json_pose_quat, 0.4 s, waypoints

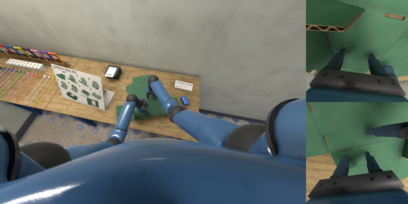R 561 -29 29, -1 8 -100, -9 99 8, 50. L 452 14 19, 4 -42 -91, 100 9 0, 71. Base. Camera 89 -4 879, 44 -4 -90, -8 -100 0
{"right": {"position": [0.561, -0.029, 0.029], "rotation": [0.002, 0.047, -0.998, -0.042], "gripper": 0.050}, "left": {"position": [0.452, 0.014, 0.019], "rotation": [0.159, 0.658, 0.722, -0.144], "gripper": 0.071}, "base": [0.000, 0.000, 0.000]}

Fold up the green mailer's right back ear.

{"right": {"position": [0.566, -0.065, 0.090], "rotation": [0.002, 0.047, -0.998, -0.040]}, "left": {"position": [0.451, 0.013, 0.011], "rotation": [0.157, 0.656, 0.724, -0.144], "gripper": 0.072}}
